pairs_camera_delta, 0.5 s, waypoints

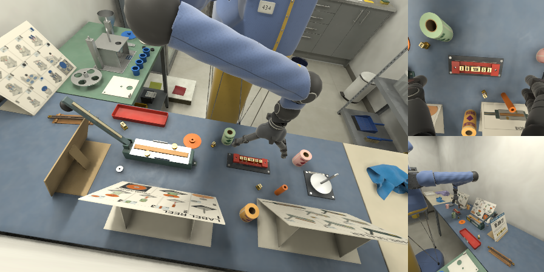R 244 60 815, -11 56 82, 99 17 1, 152, tips 0 -110 164, 15 109 166, -15 109 166. Base. Camera 825, 11 -56 -82

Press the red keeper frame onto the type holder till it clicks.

done
